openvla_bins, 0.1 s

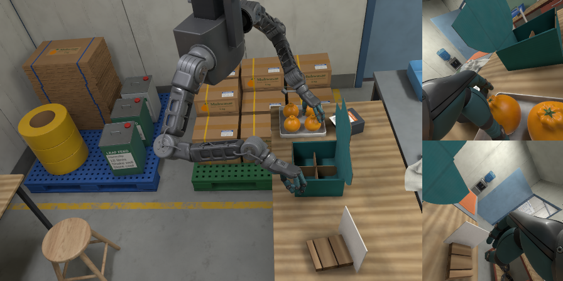R 307 179 1333, 34 87 35, 82 -10 -56, 14, tips 15 32 124, 24 61 126, 7 61 125, -10 40 66. L 516 -122 1875, 26 78 57, -59 -34 74, 96, tips 15 9 124, 24 -103 125, 7 -104 125, -10 -40 66. Base. Camera 2227, -15 -70 -69

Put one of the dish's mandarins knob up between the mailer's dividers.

128 128 128 128 128 128 37 128 128 128 128 128 128 128 128 128 128 128 128 130 134 132 128 128 128 255 128 128 128 128 128 128 128 128 128 128 128 128 128 128 128
